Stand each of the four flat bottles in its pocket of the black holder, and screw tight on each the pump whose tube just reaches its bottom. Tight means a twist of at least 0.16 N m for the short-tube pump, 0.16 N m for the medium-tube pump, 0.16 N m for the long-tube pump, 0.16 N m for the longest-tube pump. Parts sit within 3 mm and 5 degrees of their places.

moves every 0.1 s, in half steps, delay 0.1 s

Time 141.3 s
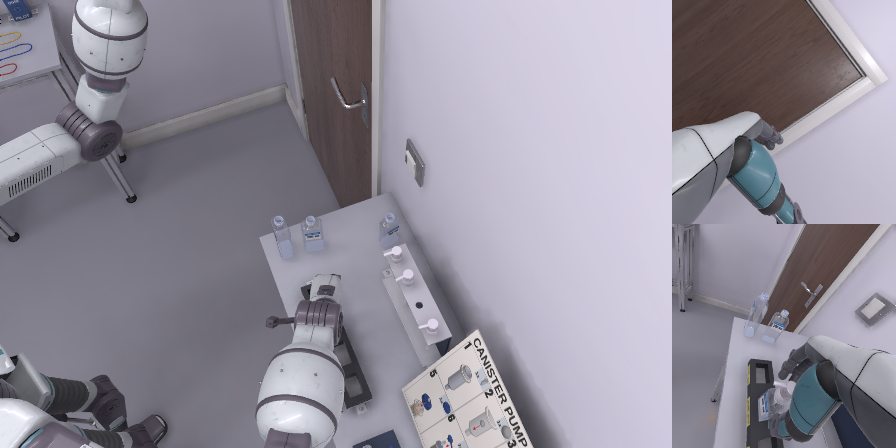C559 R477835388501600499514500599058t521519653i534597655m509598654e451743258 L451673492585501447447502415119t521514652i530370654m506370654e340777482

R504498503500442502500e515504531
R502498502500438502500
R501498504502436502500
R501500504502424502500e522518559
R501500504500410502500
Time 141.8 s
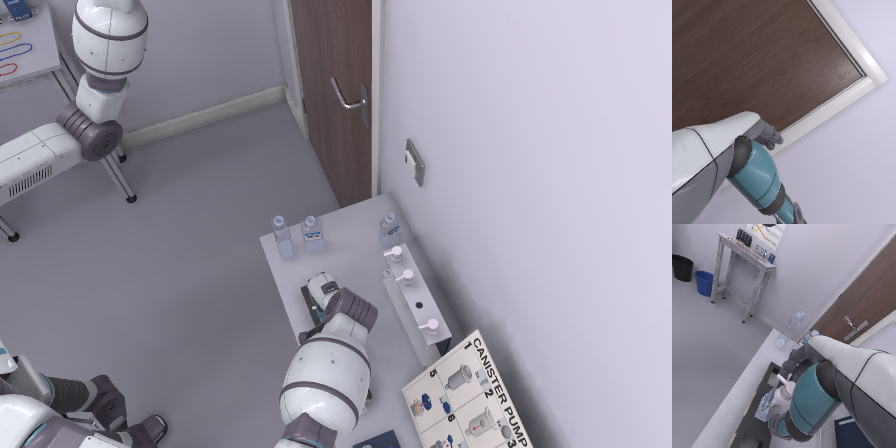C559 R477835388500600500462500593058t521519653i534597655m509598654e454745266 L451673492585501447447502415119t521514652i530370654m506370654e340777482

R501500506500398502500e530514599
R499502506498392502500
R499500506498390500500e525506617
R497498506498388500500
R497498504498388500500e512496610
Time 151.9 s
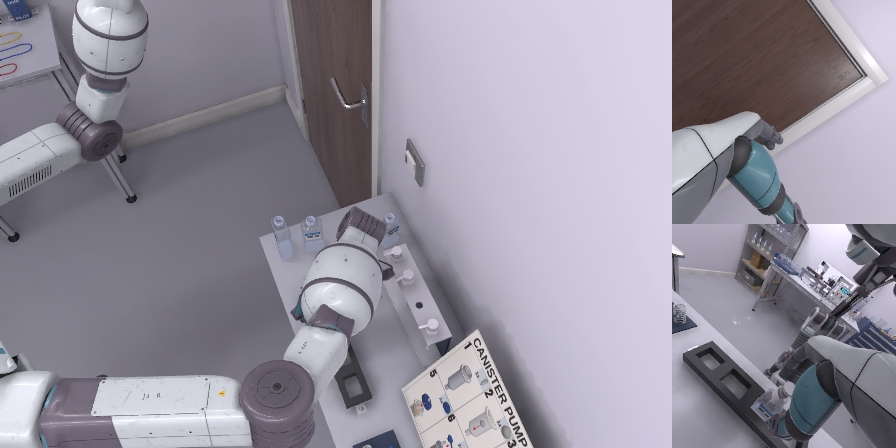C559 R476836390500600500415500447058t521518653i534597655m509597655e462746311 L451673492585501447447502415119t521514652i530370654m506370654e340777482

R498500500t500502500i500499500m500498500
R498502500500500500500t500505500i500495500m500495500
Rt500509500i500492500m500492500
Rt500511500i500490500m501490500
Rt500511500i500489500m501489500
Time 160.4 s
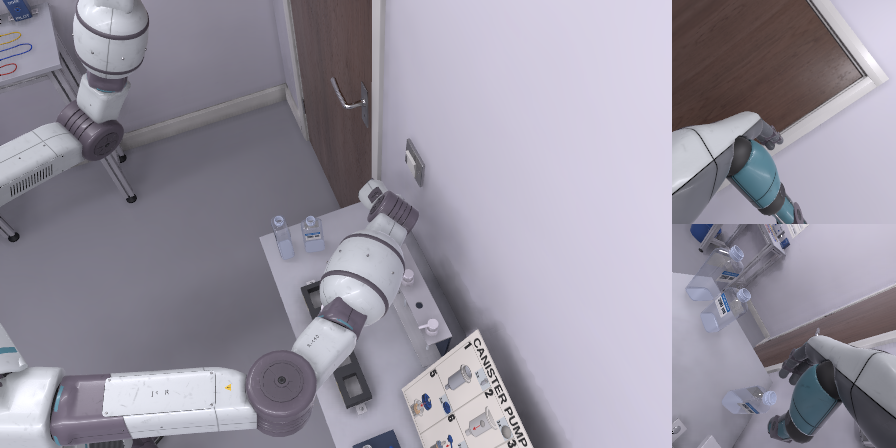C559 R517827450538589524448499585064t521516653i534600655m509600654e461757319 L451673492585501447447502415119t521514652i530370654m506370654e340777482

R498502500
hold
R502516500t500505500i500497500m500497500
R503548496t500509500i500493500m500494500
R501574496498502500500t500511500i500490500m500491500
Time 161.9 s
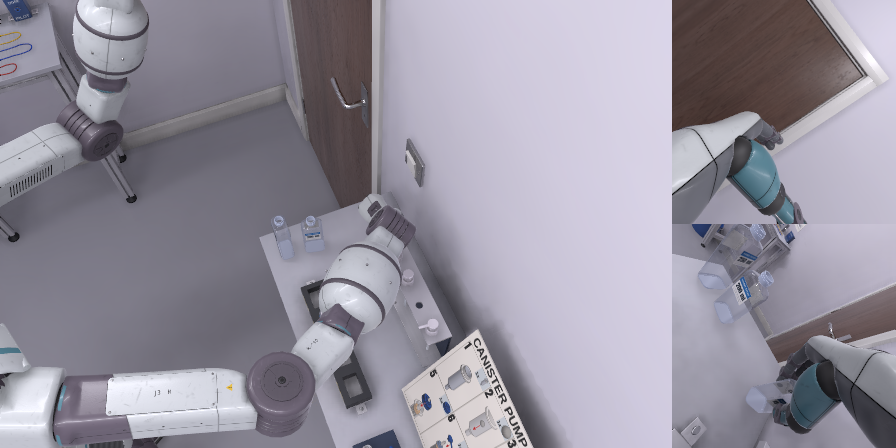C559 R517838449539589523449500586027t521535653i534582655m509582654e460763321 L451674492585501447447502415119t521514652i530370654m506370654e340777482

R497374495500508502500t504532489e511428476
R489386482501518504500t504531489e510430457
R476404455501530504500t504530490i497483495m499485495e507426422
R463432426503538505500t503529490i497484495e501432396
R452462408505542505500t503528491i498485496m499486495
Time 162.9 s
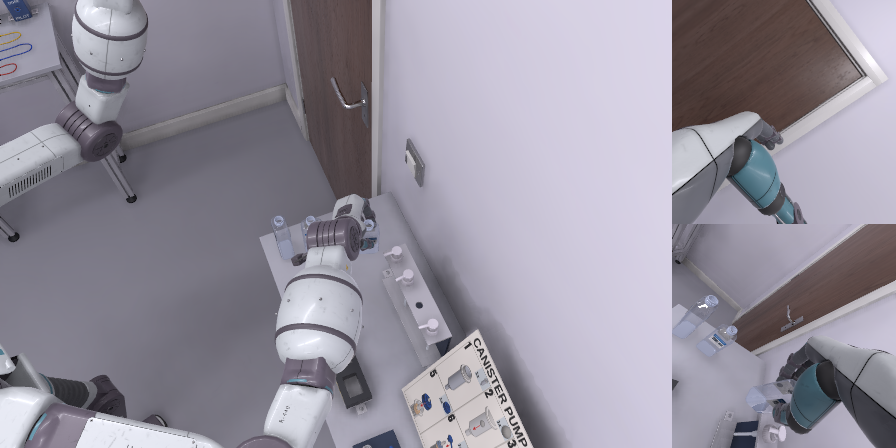C559 R501804419541591506500493600027t521535653i534582655m509582654e459743280 L451673492585501447447502415119t521514652i530370654m506370654e340777482

R449500391507560503500t503523493e467508414
R458498386508560501500e466504420
R471504383506558501500i498487496m499489496
R484504381506558501500t502523493
R496502381506558499500
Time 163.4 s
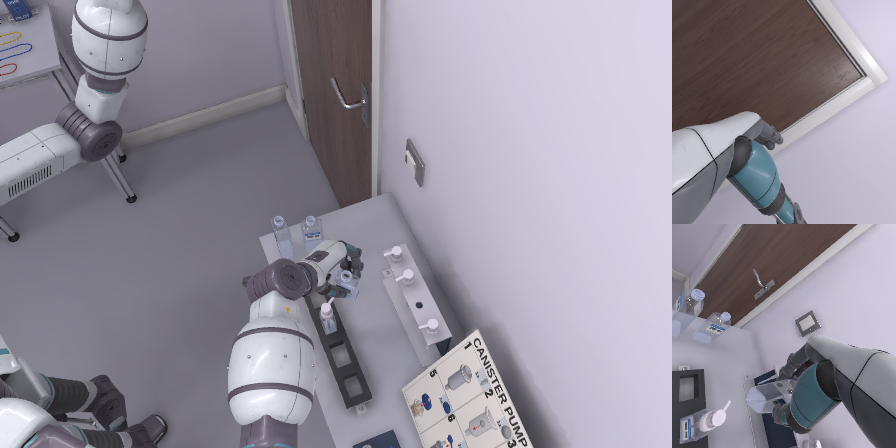C559 R489804389538592493550486585027t521534653i534581655m509582654e449745256 L451674492585501447447502415119t521514652i530370654m506370654e340778482

R500506378504556499500t502524493m499488496
R500514378504552499500
R501526384504548499500
R503560409502544498500
R503594440502540498500
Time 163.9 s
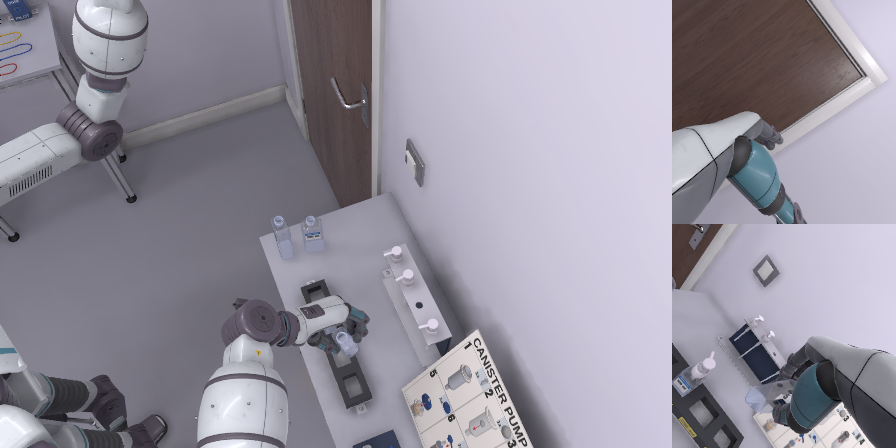C559 R487807357534593483583479551027t521534653i533581655m509582654e438744238 L451673492585501447447502415119t521514652i530370654m506370654e340777482

R503614472500528500500e518524524
R503612493498514500500e522526535
R502584500e517522528
R498552500498502500500e511516518
R498524498
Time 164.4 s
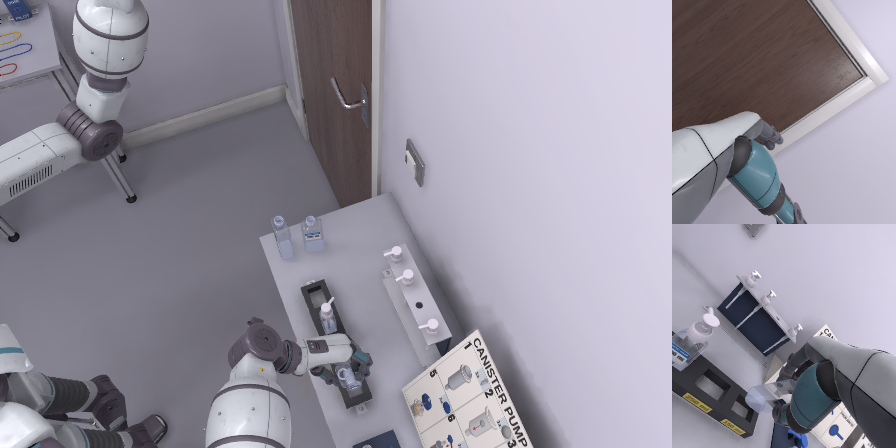C559 R488831349531593478592477532027t521534653i533581655m509582654e441749242 L452673493585501448448502415119t521514652i530370654m506370654e340777482

R500506498
hold
R500502500
hold
hold
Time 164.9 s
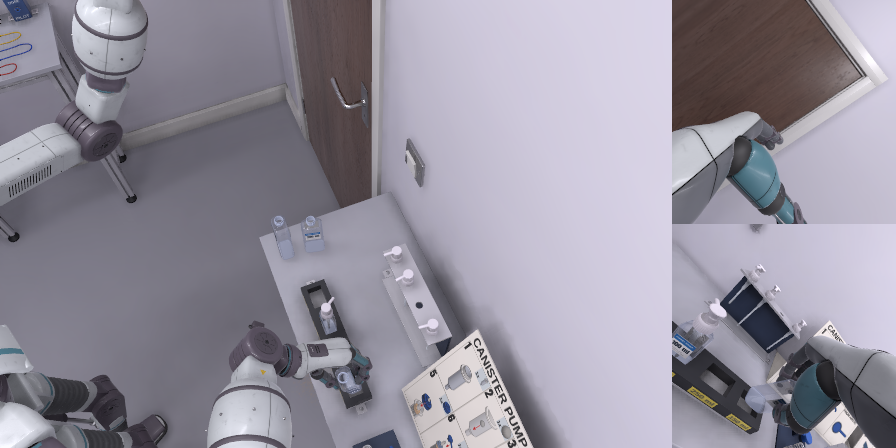C559 R488834349530592477592478532027t521534653i533581655m509582654e441750243 L451673492585501447447502415119t521514652i530370654m506370654e340777482

R504512503502502500500
R505522505504502501500
R504524503502502500500
R500516500
hold
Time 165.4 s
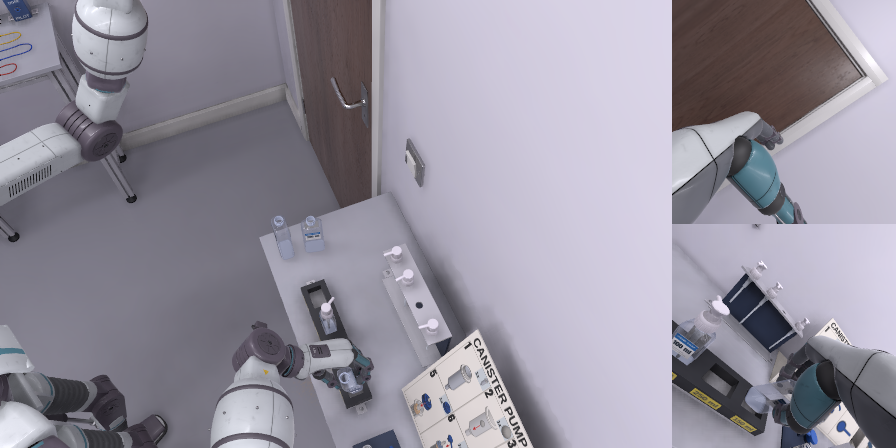C559 R488838349530593478593477531027t521534653i533581655m509582654e442752245 L451673492585501447447502415119t521514652i530370654m506370654e340777482

R499500496
R494498487
R491500482
R499502494491500506500
R508504510481500513500
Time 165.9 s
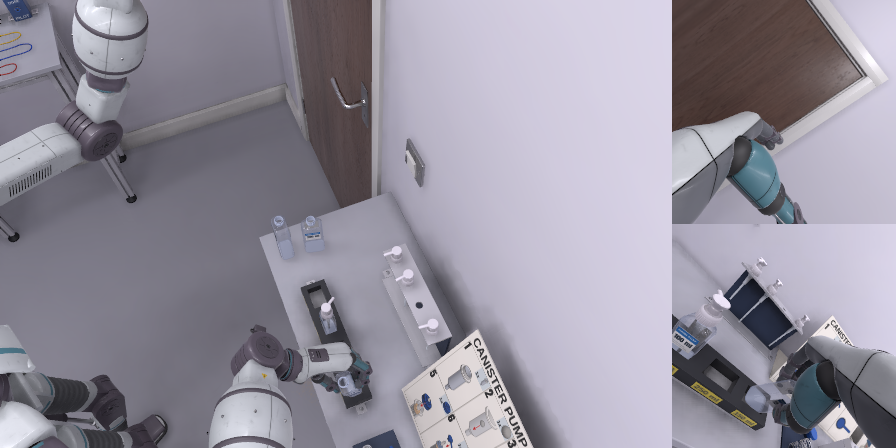C559 R487838347530593478592477530027t521534653i533581655m509581654e441751243 L451673492585501447447502415119t521514652i530370654m506370654e340777482

R513506519476500518500
R513508519476500518500
R511510516481500515500
R510512514484500511500
R506516511e518502534
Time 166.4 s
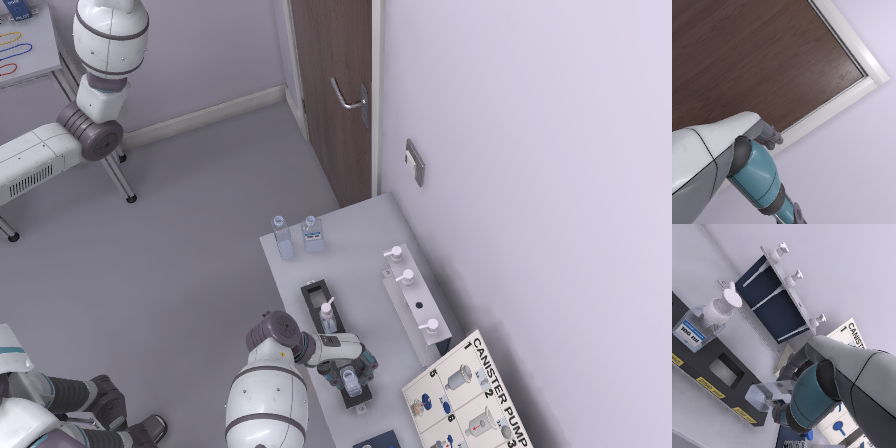C559 R490840350518591462594495533027t522534653i533581654m508581654e447753253 L452674493585501448448502415119t521514652i530370654m506370654e340777482

R504520509
R503520505
R502516502
R500508500
hold
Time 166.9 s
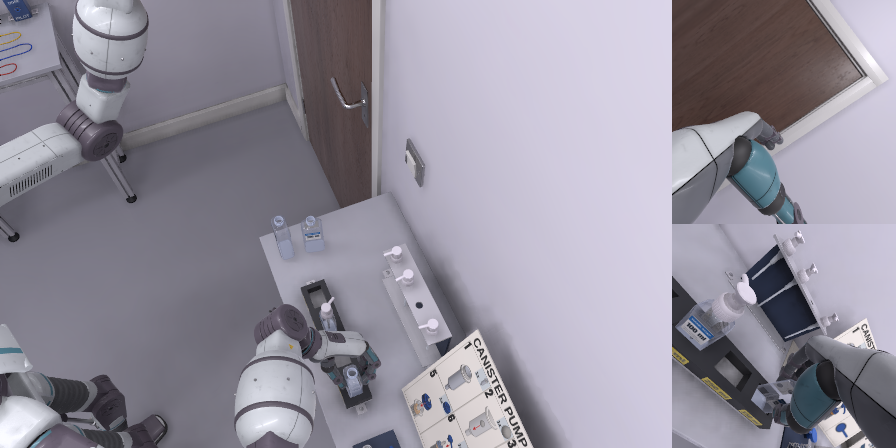C559 R491844352516590458594498533027t521534653i533581654m508581654e449755258 L451673492585501447447502415119t521514652i530370654m506370654e340777482

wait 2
Rt502518495i499491498m500491497
R500502498t501506499i500497499m500497499
Rt500499500i500501500m500501500
R500500500
R500498500i500501500m500501500
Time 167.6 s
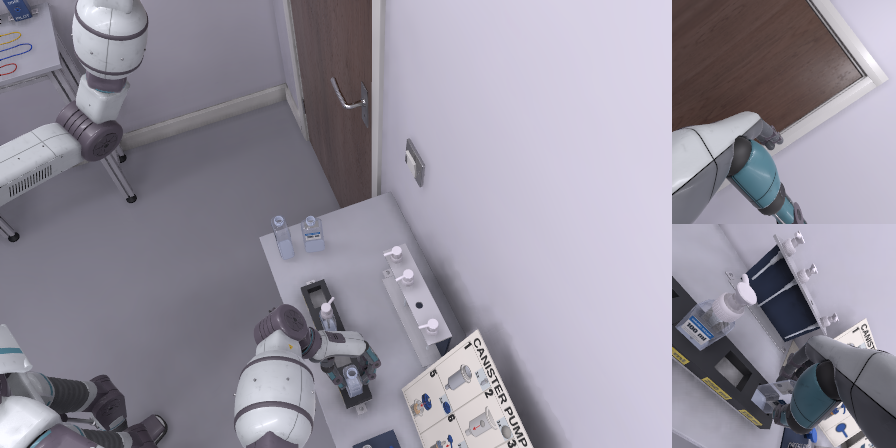C559 R491844352516590459594498533030t520532653i534582655m509583655e449755258 L451673492585501447447502415119t521514652i530370654m506370654e340777482

R500490500t500499500i500501500m500501500
R500462500t500498500i500503500m500503500
R500432502t501494500i500507500m500507500
R504402509502498502500t501493500i500507500m500507500
R508390522504490503500t501495500
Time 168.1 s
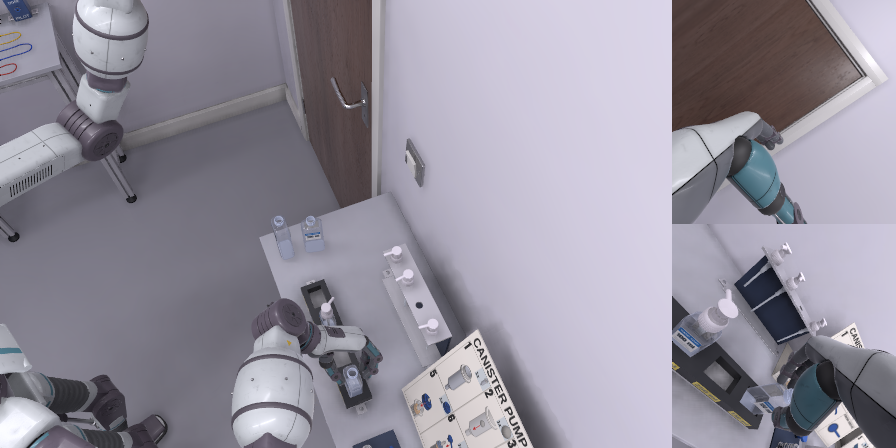C559 R491834352516590459594498533039t521528653i534588655m509588655e448753256 L451673492585501447447502415119t521514652i530370654m506370654e340777482

R523404553507478505500e504466501
R535430584513466508500
R546450602516456511500
R549458607520452514500
R551460609521448516500
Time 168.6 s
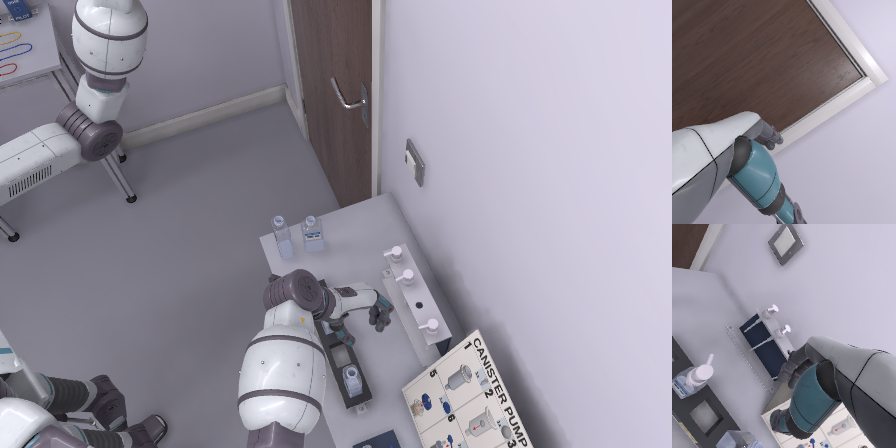C559 R499814371519594473582500558046t521525653i534591655m509591655e450746257 L451674492585501448448502415119t521514652i530370654m506370654e340777482

R551458607521446518500
R551460607519446518500e524490557
R553462610517446519500
R554466614514450521500
R551486609510454520500
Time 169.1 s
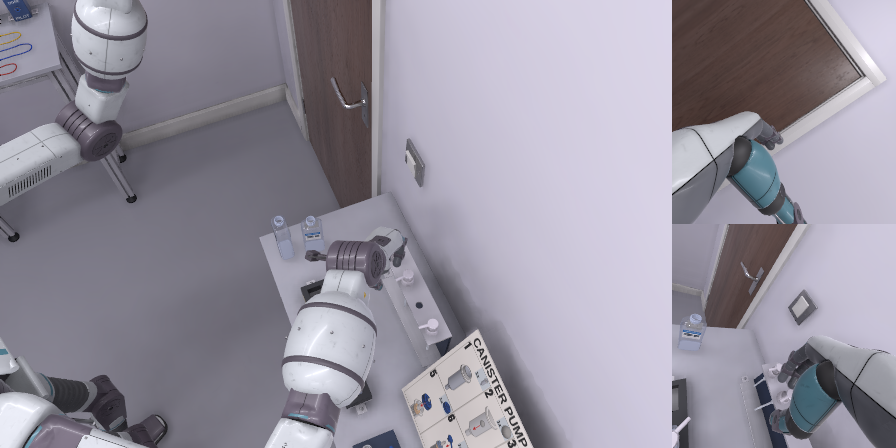C559 R512803401510599494545501589046t521525653i534591655m509591655e456744271 L451673492585501448448503415119t521514652i530370654m506370654e340777482

R538536580507464516500
R524580547506476511500e511542563
R509588516505488505500e503538529
R502562500
R499526496
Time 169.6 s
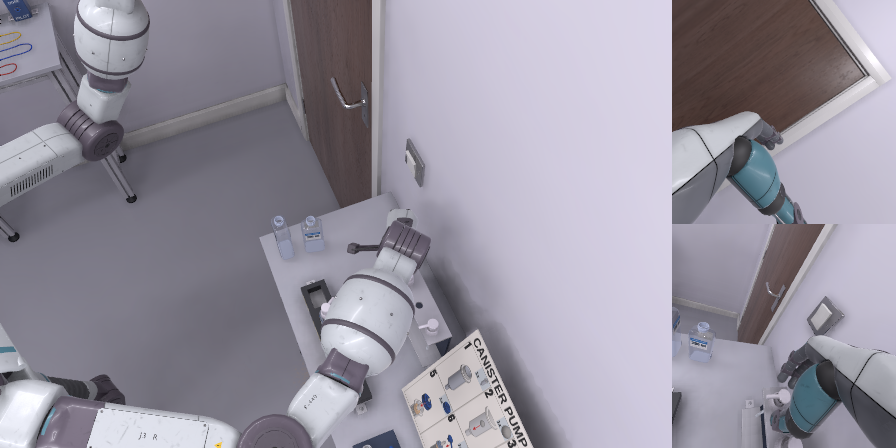C559 R519816416500600500522500598046t521525653i534591655m509591655e461752292 L452674493585501447447502415119t521514652i530370654m506370654e340778482

hold
R498506502
hold
hold
hold
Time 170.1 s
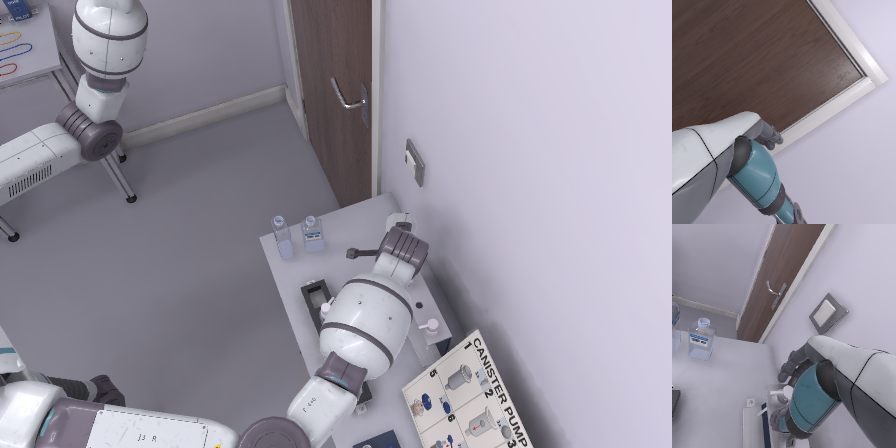C559 R518818416500600500522500598046t521525653i534591655m509591655e460753292 L451673492585501447447502415119t521514652i530370654m506370654e340777482

hold
hold
hold
R500500500
hold
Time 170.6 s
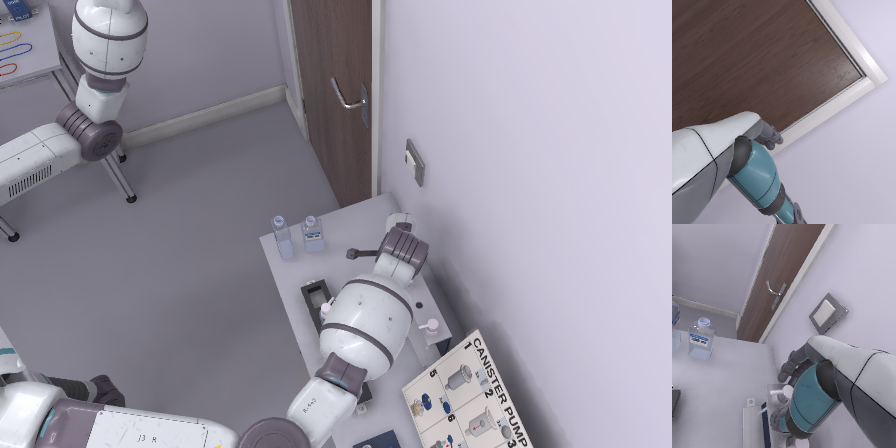C559 R518818416500600500522500598046t521525653i534591655m509591655e460753292 L451673492585501447447502415119t521514652i530370654m506370654e340777482

hold
hold
R500504498t500503500i500498500m500498500
R500510498t500506500i500495500m500494500
R500512498t500510500i500491500m500491500
Rt500511500i500490500m501490500
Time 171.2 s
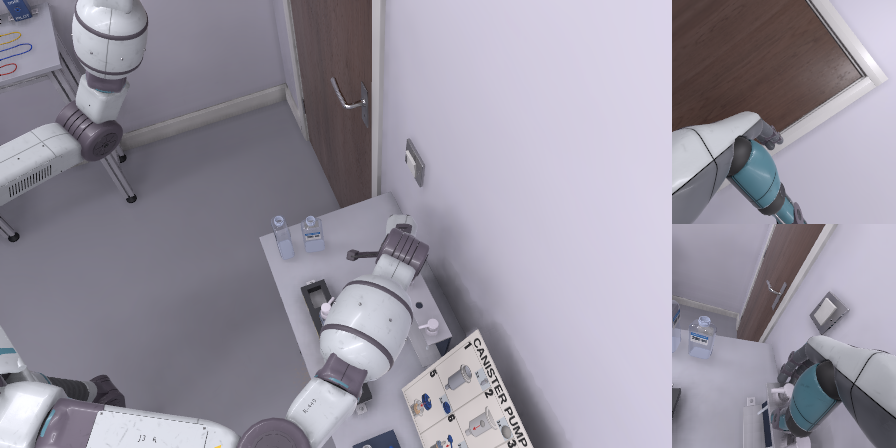C559 R518819415500600500522500598038t521529653i534588655m509588655e460754292 L451673492585501447447502415119t521514652i530370654m506370654e340777482

R502502500t500507500m501497500
Rt500502499i500498499m500498499
Rt500506498i500497499m499496498
R500494500i500497499
R500466500t500502500i500498500m500497500
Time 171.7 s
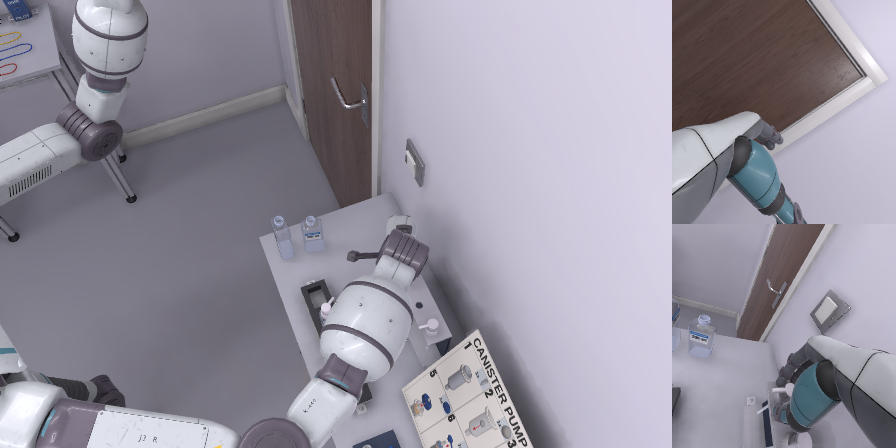C559 R519820415500600500522500598021t522538652i534580654m509580654e460754292 L451673492585501447447502415119t521514652i530370654m506370654e340777482

R500432502500498500500t500503500i499498500
R500400500500492500500t500504499e506460503
R498384498498484500500t501506499i499497499m500498499e505454507
R496374491500478500500i500497499m500497499e503456505
R490386478500472502500t501507498i500496499m500496498e501464496
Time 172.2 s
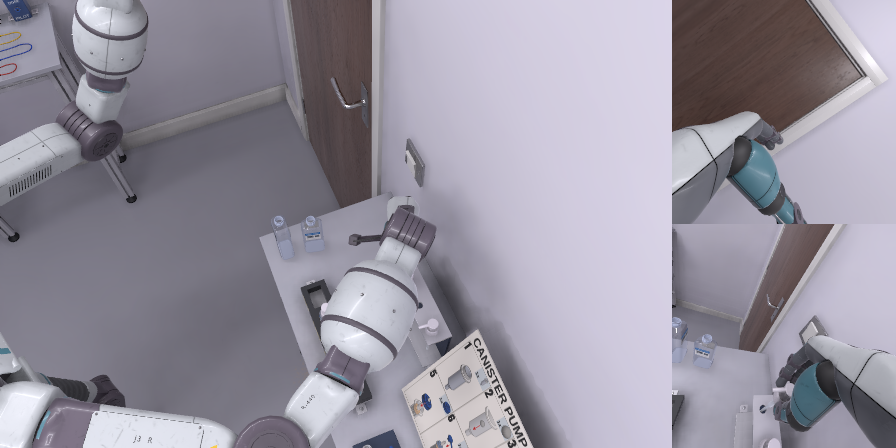C559 R518797415501600500514499599020t522538653i533579654m509579654e461747292 L451673492585501447447502415119t521514652i530370654m506370654e340777482

R477428439500470502500t500508498
R462474401498466502500
R453502379500464502500t500509498i499495499m500495499
R452510377500464502500e471504403
R449516379499464504500e468500409
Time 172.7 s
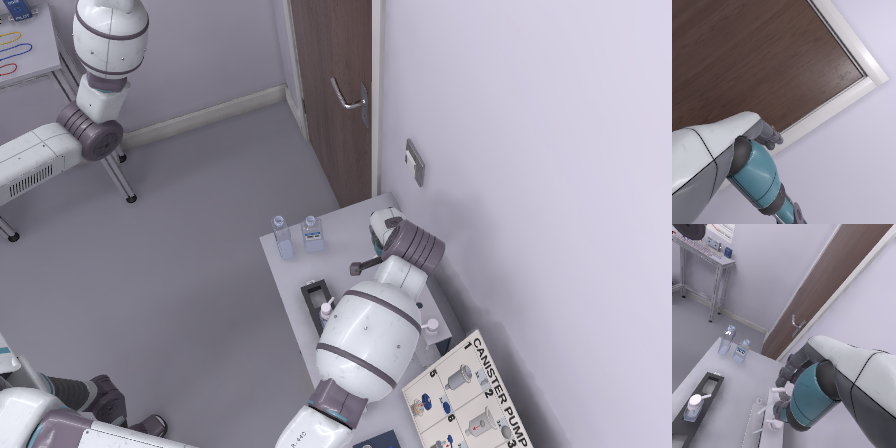C559 R510785395501600501485499599019t522538653i534578654m509579654e458744278 L451673492585501447447502415119t521514652i530370654m506370654e340777482

R449514383497464504500
R449514383497466504500
R449518383497468504500
R451522383499470504500
R455526392500474502500
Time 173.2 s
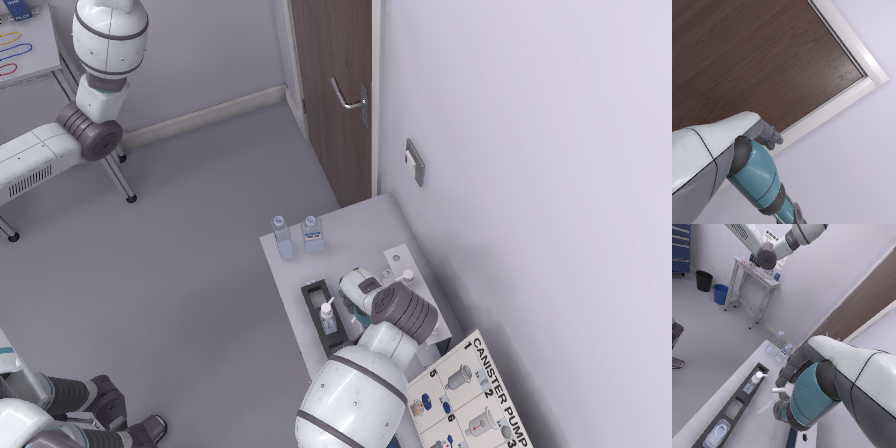C559 R496789364501600500456500590019t522538653i533578654m509578654e448744254 L451674493585501447447502415119t521514652i530370654m506370654e340777482

R471536425498484502500
R486540465497492504500
R495530493
hold
hold
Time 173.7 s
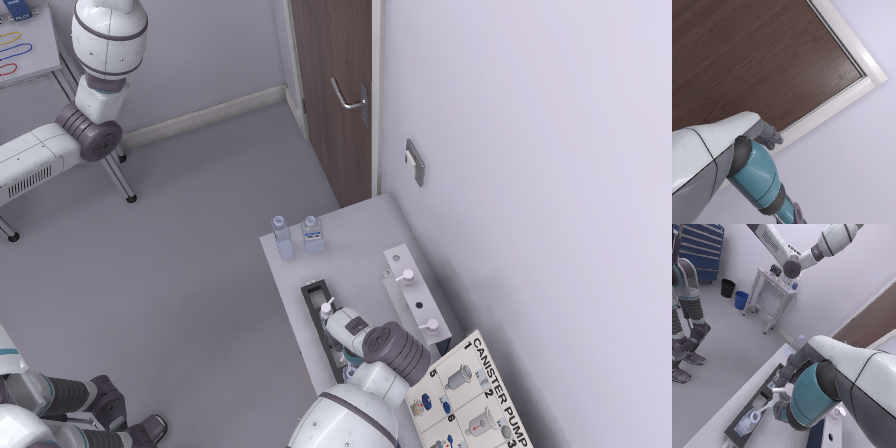C559 R491796351500600500447500585019t522538653i533578654m509578654e441744243 L451674492585501448448502415119t521514652i530370654m506370654e340777482

R498500498
hold
hold
hold
hold
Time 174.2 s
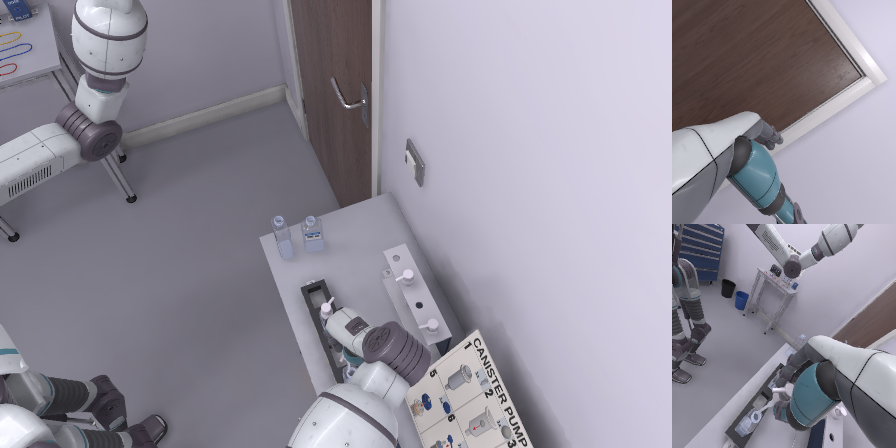C559 R490796350500600500447500585019t522538653i533578654m509578654e441744243 L451673492585501447447502415119t521514652i530370654m506370654e340777482

R502502502
R502502502
R502502502
hold
hold
R500508498503492496500
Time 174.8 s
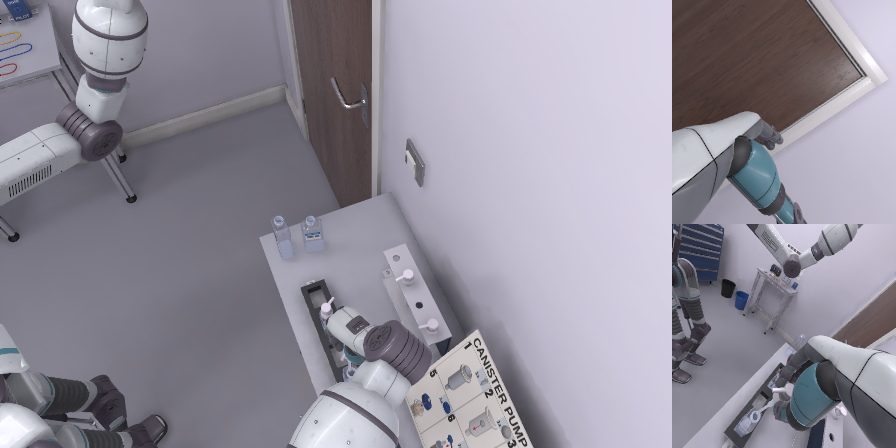C559 R491797351500600500447500585019t522538653i533578654m509578654e442744243 L451673492585501447447502415119t521514652i530370654m506370654e340777482

R498518498505482493500
R498532498505472495500t501510498i499495499m500494498e508502512
R500542500502464498500
R502554500500454500500
R502568500500446502500
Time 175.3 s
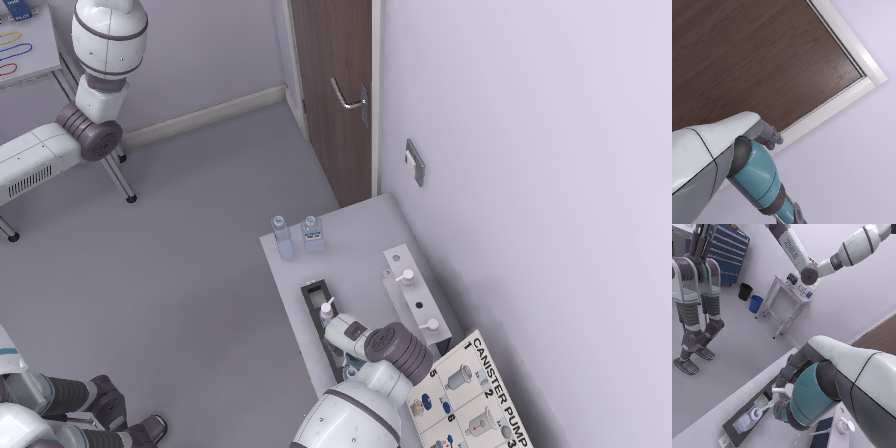C559 R491803351503600503432500573019t522538653i533578655m509578654e443745246 L451673492585501447447502415119t521514652i530370654m506370654e340777482

R502574502498442502500
R502572502498440500500
R500572500498440500500e527524560
R500568500498444500500
R500550500498466500500
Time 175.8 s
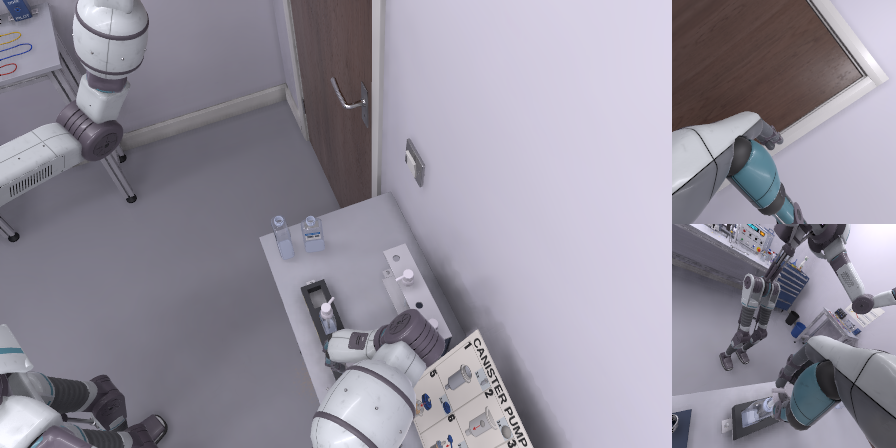C559 R491822351501600504404499529019t522538653i533578655m509578654e451753260 L451673492585501447448502415119t521514652i530370654m506370654e340777482

R500528500
R500512498498504498500
R498504498498514498500
R498504498498538500500
R500504500500562500500
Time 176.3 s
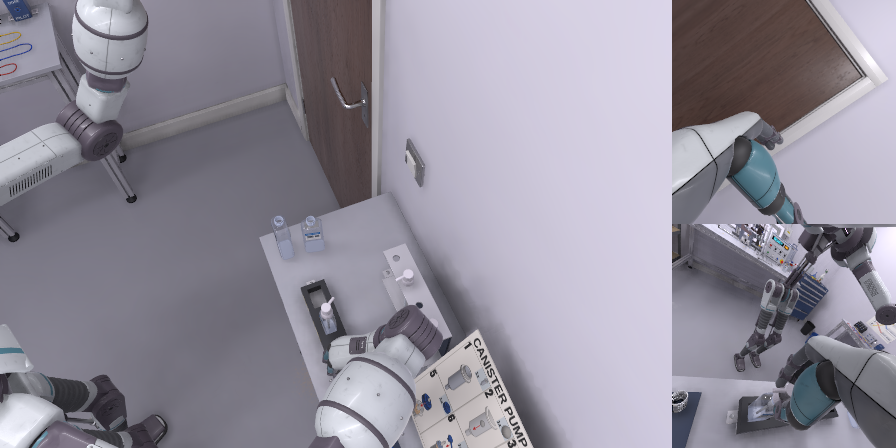C559 R491829351501600504402500518019t522538653i533578655m509578654e452755264 L451673492585501447447502415119t521514652i530370654m506370654e340777482

R500502500500584500500e465480426
R498502498502600500500
R498502498502608498500
R496502497502608498500
R498502500504594499500
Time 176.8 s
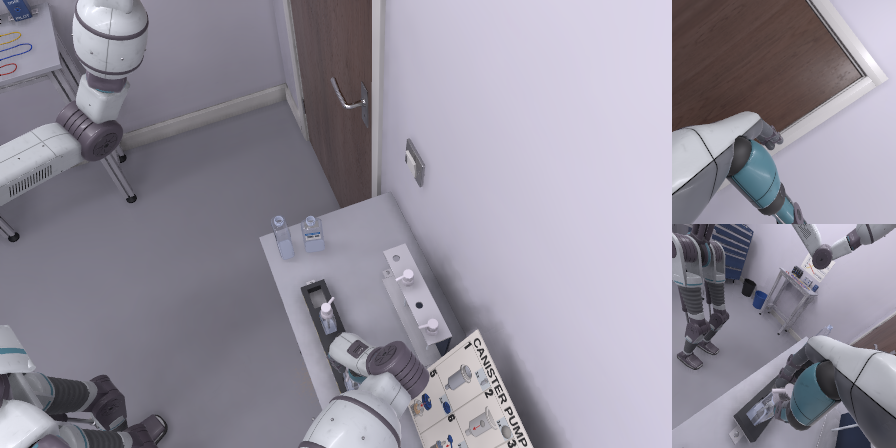C559 R491829351503600501442501581019t521538653i533578655m509578654e443750246 L451673492585501447447502415119t521514652i530370654m506370654e340777482

R500502502504580499500
R500502500504572499500
R498502500502566498500
R498502500502560498500
R498502502502556498500
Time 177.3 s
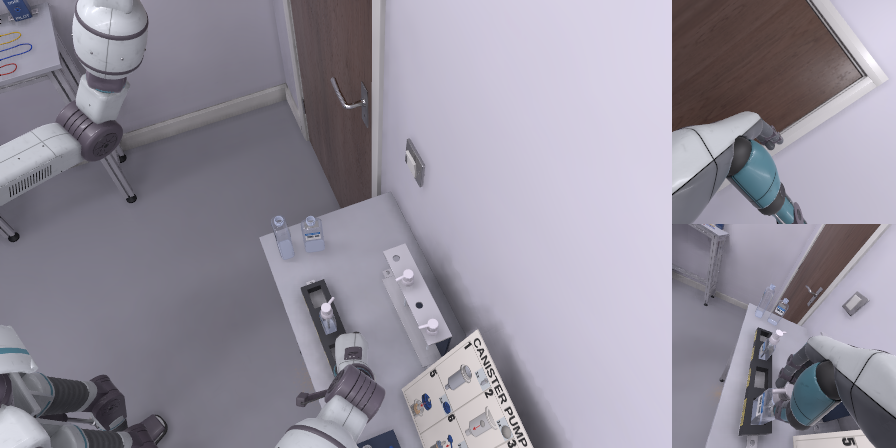C559 R491829351504600499511501599019t521538653i533578655m509578654e433745232 L451673492585501447447502415119t521514652i530370654m506370654e340777482

R500502502502556498500
R500502502502556498500
R500502502500556498500
R500502502500556498500
R500502502500560498500
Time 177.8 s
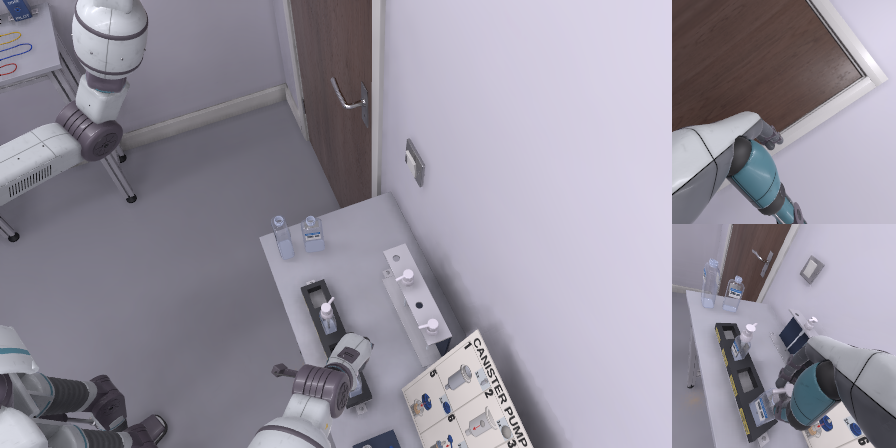C559 R491829351503600498558500582019t521538653i533578655m509578654e431743229 L451673492585501447447502415119t521514652i530370654m506370654e340777482

R500502502500568500500
R502502502500574498500
R502502502500584498500e536520545
R502504502498596500500
R503504505498604500500
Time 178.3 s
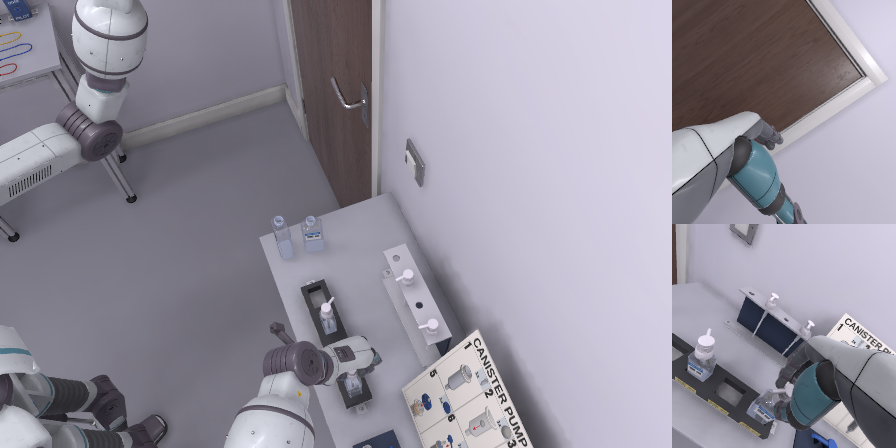C559 R490829351501600498595499531019t521538653i533578655m509578654e435747235 L451673492585501447447502415119t521514652i530370654m506370654e340777482

R504504503496608499500
R504504501496610499500e556542604
R502504502496610499500
R502504502496598499500
R500504500494572501500
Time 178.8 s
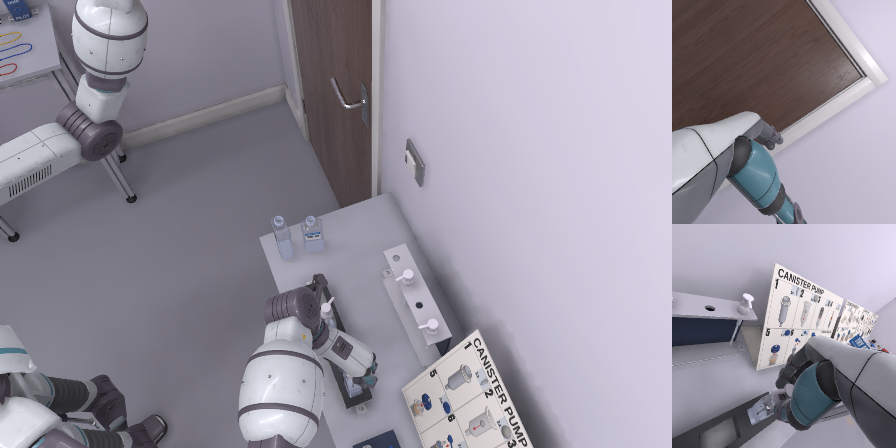C559 R491829351499600500579501439019t521538653i533578655m509578654e449756257 L451673492585500447447503415119t521514652i530370654m506370654e340777482

R500502500496544501500e517514542
R500504500496520499500
R500504500498506500500
hold
hold
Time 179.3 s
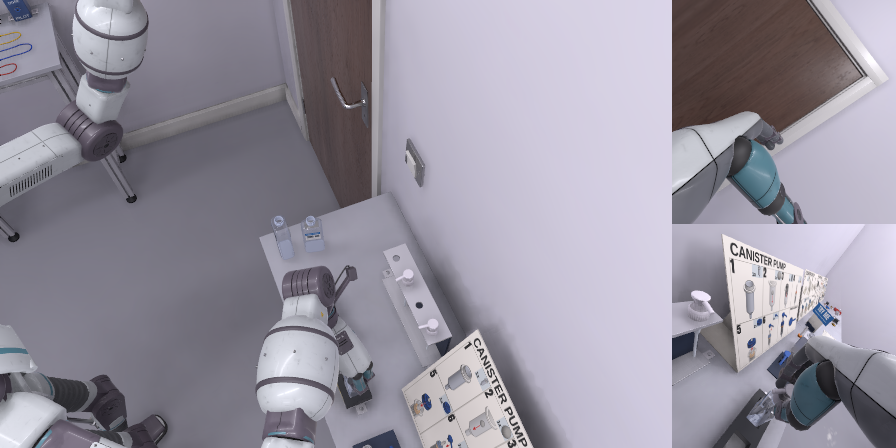C559 R491829352498600498553499415019t521538653i533578655m509578654e452760267 L451673492585501447447502415119t521514652i530370654m506370654e340777482

Rt502506498i500497499m499497499
R500506498t500501500i500499500m500499500
R498508498502500498500t500499500i500501500m500501500
R494508497505498495500
R496508497505488495500t500499500i500502500m500502500
R498506498502474498500
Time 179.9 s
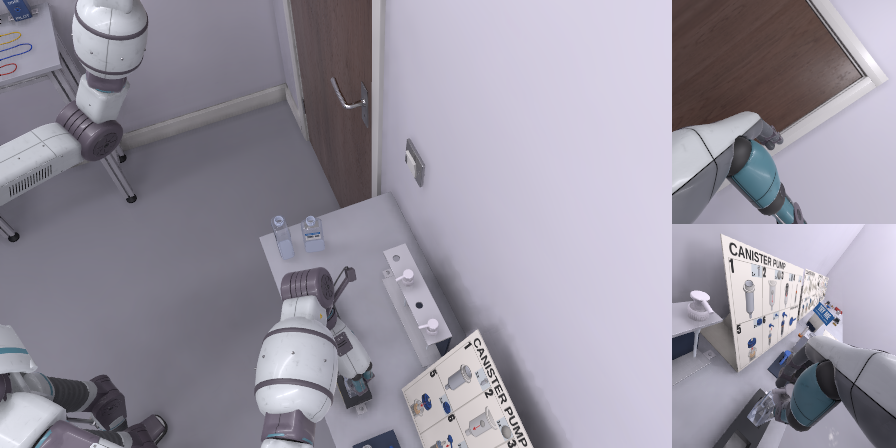C559 R490830351500600500553500415022t521536653i534579655m509579654e452760265 L451673492585501447447502415119t521514652i530370654m506370654e340777482

R500502498500448500500t500496500i499505500m500505500
R500500498500420500500t501491500i500508500m500508500
R499500496502400500500t501490500i500510500m500510500
R499498496504390501500t500489500i500510500m500511500
R501498496504388499500t500490500i500510500m500510500
